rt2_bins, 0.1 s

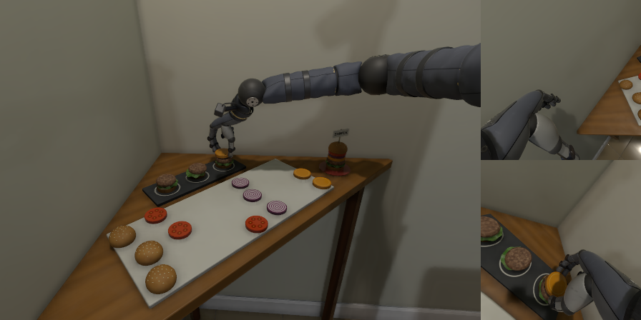R 662 -415 66, 0 0 -100, 95 -31 0, 45, tips 15 14 125, 24 75 125, 7 74 125, -10 40 62, -21 39 56. L 586 228 325, 0 0 -100, -100 0 0, 96, tips 15 12 123, 21 -106 124, 4 -106 125, -13 -107 122, -28 -104 102. Camera 292 272 443, 36 -80 -47, -91 -40 -1

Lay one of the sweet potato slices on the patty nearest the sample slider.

0 128 128 128 128 128 128 174 128 128 128 128 128 128 128 128 128 128 128 128 128 128 128 128 128 128 128 128 128 0 128 128 128 128 128 128 128 128 128 128 128 128 128 128 128
